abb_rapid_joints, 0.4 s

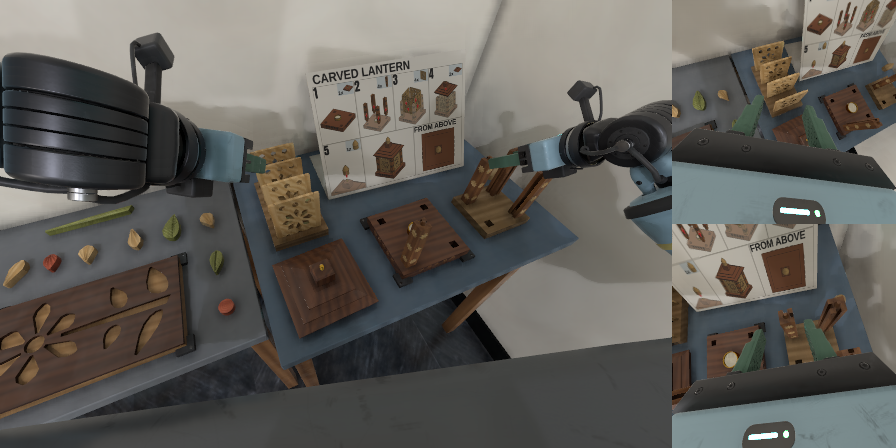R joints 48 59 -13 106 -118 67 7, 574 -411 184, 67 19 -72, 26 -96 -1, 55. L joints -28 146 60 130 -118 56 90, 489 91 296, 68 -21 -70, -31 -95 -1, 55. Torso joints 443. Base. Head -7 52. Camera 167 -9 549, 61 -7 -79, -12 -99 0
T_ROB_R: MoveAbsJ [47.8,59.2,-13.0,106.1,-118.4,67.2,7.1], vmax, fine, tool0;
T_ROB_R: g_MoveTo 54.6;
T_ROB_L: MoveAbsJ [-27.9,145.9,60.2,130.4,-117.8,56.5,90.1], vmax, fine, tool0;
T_ROB_L: g_MoveTo 55.4;
Set_torso [443.4];
Set_base [0.0,0.0,0.0];
Set_head [-7.0,52.0];

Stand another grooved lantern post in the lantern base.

T_ROB_R: MoveAbsJ [47.1,57.4,-14.5,103.4,-120.2,64.6,5.4], vmax, fine, tool0;
